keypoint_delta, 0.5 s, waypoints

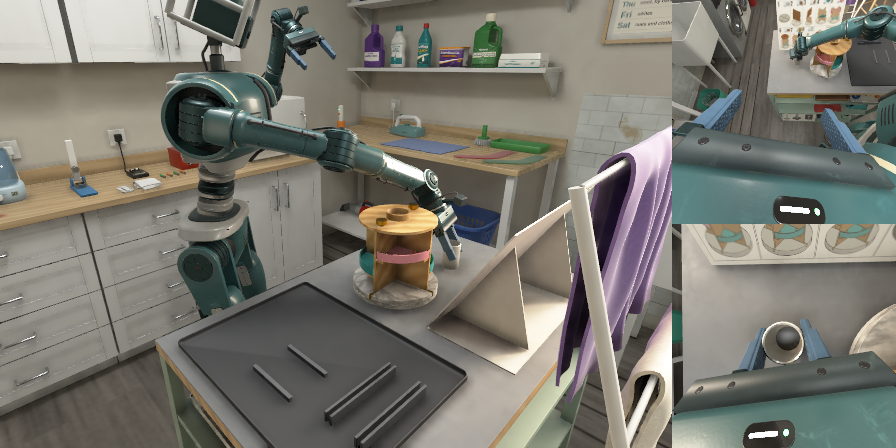R 320 486 990, 42 87 -27, -54 0 -84, 45. L -57 -6 1417, 60 63 -50, -77 26 -59, 110. Base. Camera 532, 0 37 93, 100 1 0

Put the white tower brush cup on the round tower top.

R495452498494500489503500506 B500500500
